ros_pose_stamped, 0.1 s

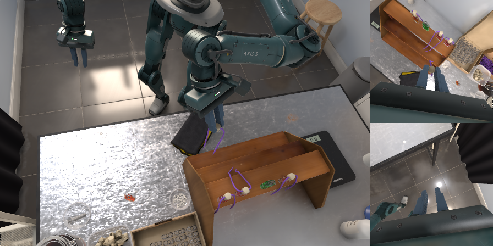R 458 -176 149, 29 10 -95, 55 -83 8, 20. L 514 379 348, 13 45 -88, 96 -29 0, 16. Camera 817 407 883, -43 -16 -89, -51 85 10
right_pose: {position: {x: 0.4576, y: -0.1756, z: 0.1488}, orientation: {x: -0.944, y: -0.288, z: -0.158, w: 0.007}}
right_gripper: {position: 0.0203}
left_pose: {position: {x: 0.5138, y: 0.3789, z: 0.3476}, orientation: {x: -0.780, y: -0.578, z: -0.193, w: 0.143}}
left_gripper: {position: 0.0164}

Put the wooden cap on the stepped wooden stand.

right_pose: {position: {x: 0.4578, y: -0.1756, z: 0.1486}, orientation: {x: -0.944, y: -0.288, z: -0.158, w: 0.007}}
left_pose: {position: {x: 0.5072, y: 0.4465, z: 0.3608}, orientation: {x: -0.712, y: -0.659, z: -0.176, w: 0.166}}
left_gripper: {position: 0.0000}
